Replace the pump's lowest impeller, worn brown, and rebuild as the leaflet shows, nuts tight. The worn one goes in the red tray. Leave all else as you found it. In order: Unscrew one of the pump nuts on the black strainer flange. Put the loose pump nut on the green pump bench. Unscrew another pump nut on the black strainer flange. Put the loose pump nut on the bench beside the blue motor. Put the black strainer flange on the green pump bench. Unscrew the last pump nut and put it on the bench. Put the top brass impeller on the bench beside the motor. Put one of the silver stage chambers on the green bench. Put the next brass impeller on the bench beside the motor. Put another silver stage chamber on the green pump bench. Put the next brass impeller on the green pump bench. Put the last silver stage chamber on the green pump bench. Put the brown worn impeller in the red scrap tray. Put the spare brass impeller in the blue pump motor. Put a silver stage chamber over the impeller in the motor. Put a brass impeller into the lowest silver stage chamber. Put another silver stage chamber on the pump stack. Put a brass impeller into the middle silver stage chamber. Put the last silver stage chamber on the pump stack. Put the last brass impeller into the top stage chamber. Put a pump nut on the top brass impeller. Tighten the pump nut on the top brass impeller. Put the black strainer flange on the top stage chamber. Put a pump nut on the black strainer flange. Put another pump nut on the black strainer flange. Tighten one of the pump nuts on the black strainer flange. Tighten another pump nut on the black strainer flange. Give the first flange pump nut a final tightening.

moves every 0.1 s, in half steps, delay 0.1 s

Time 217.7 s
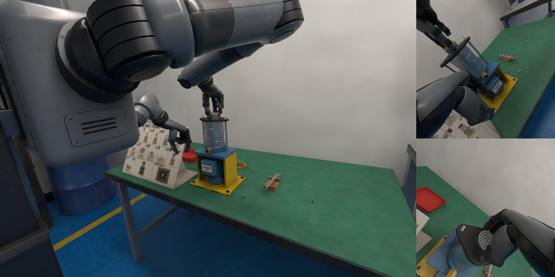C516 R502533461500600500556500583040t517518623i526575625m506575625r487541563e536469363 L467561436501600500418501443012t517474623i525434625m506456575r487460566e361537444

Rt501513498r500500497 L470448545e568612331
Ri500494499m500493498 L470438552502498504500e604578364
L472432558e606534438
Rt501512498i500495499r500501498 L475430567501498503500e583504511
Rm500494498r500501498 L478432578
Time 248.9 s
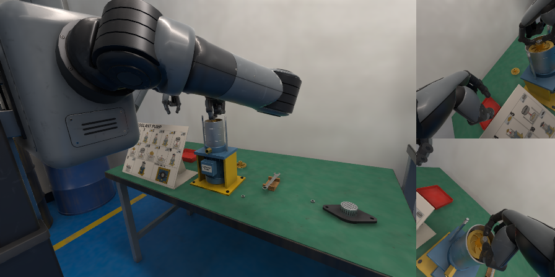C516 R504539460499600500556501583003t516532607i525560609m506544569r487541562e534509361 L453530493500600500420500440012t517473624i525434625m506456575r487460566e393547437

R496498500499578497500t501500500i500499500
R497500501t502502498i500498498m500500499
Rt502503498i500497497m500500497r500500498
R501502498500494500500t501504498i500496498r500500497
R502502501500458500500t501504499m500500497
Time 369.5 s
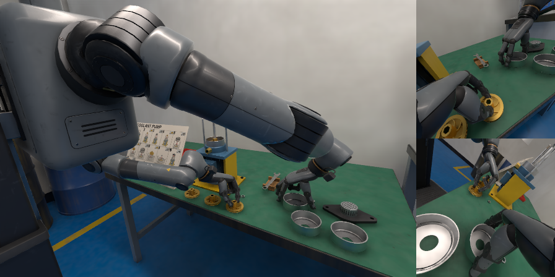C516 R570609402500600500420500560093t517491623i528600626m506602624r487541566e535524335 L515607408530591472431500428006t517469623i525440624m506455563r486457556e394557416

Rt500499501i500503500m500499500
Rt500504502i500501501m500499500
Rt500506502i500499501m500499501r500500498
Rt500508502i500494500m500496500r500500497
Rt500507502i500495500m500495500
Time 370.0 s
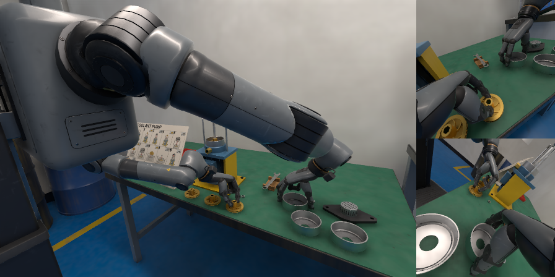C516 R570609402500600500420500560084t517496624i528597625m506596625r487541566e535524335 L515607408530591472431500428006t517469623i525440624m506455563r486457556e394557416

Rt500508501m500494499r500500497
Rt501510502i500497501m500494500r500500497
R500500500t501511502i500496501
Rt500510501i500495501m500493500r500500497
hold
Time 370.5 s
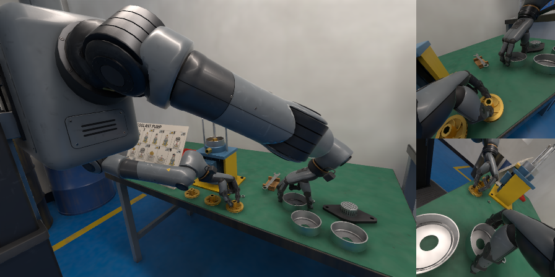C516 R570608402500600500420500560081t517498625i528595625m506595625r487541561e535524335 L515607408530591472431500428006t517469623i525440624m506455563r486457556e394557416

hold
Ri500494500r500501498
hold
hold
Ri500496501m500493500r500501499
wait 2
Lt502488497i499512496
R502498501
hold
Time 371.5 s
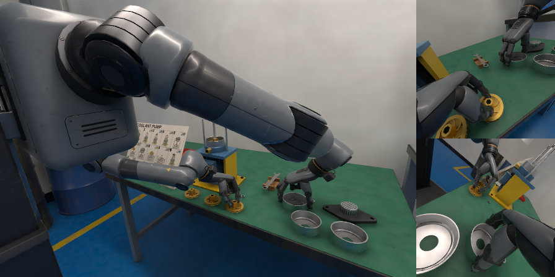C516 R570609402500600500420500560079t517499625i528594625m506594625r486542557e535524335 L515607408530591472431500428006t517469623i525440625m506455563r486457556e394557416

R500498500
hold
hold
R498478499500502500500
R498456499500506500500e513480463
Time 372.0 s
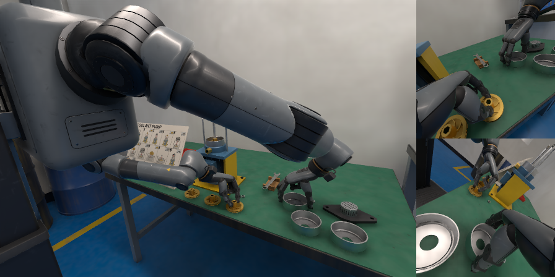C516 R570608402500600500420500560079t517499625i528594625m506594625r486542557e535524335 L515607408530591472431500428006t517469623i525440625m506455563r486457556e394557416

R500432500500514500500e518468448
R497414501500520500500
R492402505500524500500
R489396507500528500500
R485396509500530500500
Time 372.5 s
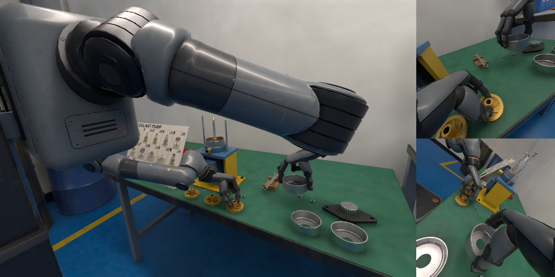C516 R569587403500600500432501573079t516499625i528594625m506594625r486542557e539516321 L515607408529591471431500428006t517469623i525440625m506455563r486457556e394557416

R482396515502532501500
R477398519501532503500e507446462
R472400523499532502500
R466404528500534500500
R460408534500536500500
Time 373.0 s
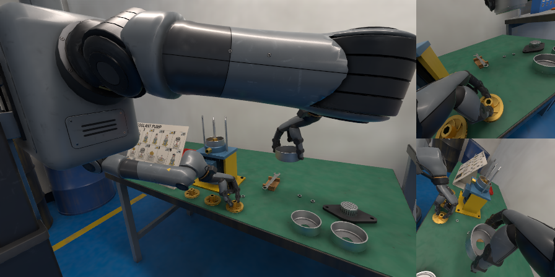C516 R563559408500600500457500590079t516499625i528594625m506594625r486542557e541502308 L515607408529591471431500428006t517469623i525439625m506455563r486457556e394557416

R455412538500538500500
R450418544500538500500
R444424550502538501500
R439432554502538501500
R434442558500536500500
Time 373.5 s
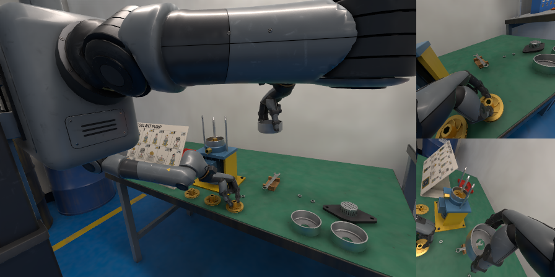C516 R550537420500600500490500600079t516499625i528594625m506594625r486542557e542493307 L515607408530591472431500428006t517469623i525439625m506455563r486457556e394557416

R430448560500536500500
R426456563500536500500
R425462564500534500500
R424470566500532500500
R423476568503532499500
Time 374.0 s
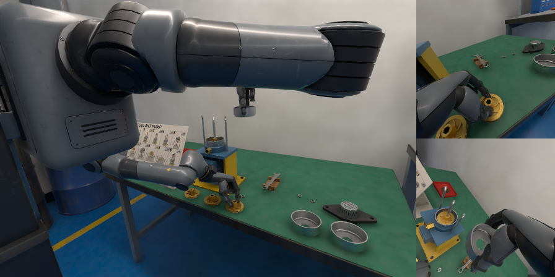C516 R530525437500600499523501597079t516499625i528594625m506594625r486542557e545496325 L515607408530591472431500427006t517469623i525439625m506455563r486457556e394557416

R420482569503530499500
R420488569500528500500
R423492565500524500500e473494605
R430498560501522498500
R448506543501520498500
